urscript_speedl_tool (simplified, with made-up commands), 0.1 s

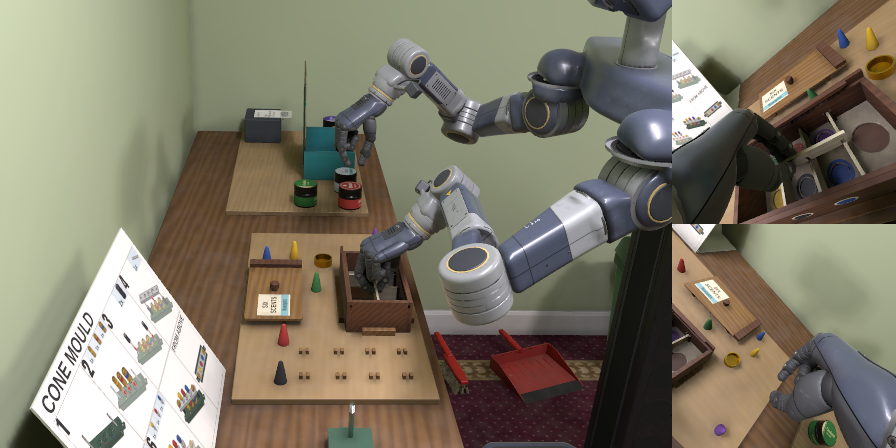R 59 538 1479, 0 100 0, -95 0 -31, 6, tips 15 32 125, 16 61 125, 6 43 75, -10 40 66, -21 39 60. L 100 692 1222, -8 100 -2, 99 8 14, 0, tips 15 -39 124, 24 -52 126, 7 -54 125, -10 -42 56, -22 -41 51. Base. Camera 755, 2 42 91, 100 -4 0

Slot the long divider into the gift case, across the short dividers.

right: speedl(in_tool([0.000, 0.000, 0.000, 0.00, 0.00, 0.00]), a=5)
right: rq_move(239)
right: set_thumb([0.000, 0.000, 0.000])
right: set_index([0.000, 0.000, 0.000])
right: set_middle([0.000, 0.000, 0.000])
right: set_ring([0.000, 0.000, 0.000])
right: set_little([0.000, 0.000, 0.000])
left: speedl(in_tool([0.000, 0.002, 0.011, 0.00, 0.00, 0.00]), a=5)
left: rq_move(255)
left: set_thumb([0.000, 0.000, 0.000])
left: set_index([0.000, 0.000, 0.000])
left: set_middle([0.000, 0.000, 0.000])
left: set_ring([0.000, 0.000, 0.000])
left: set_little([0.000, 0.000, 0.000])
set_base([0.000, 0.000, 0.00])
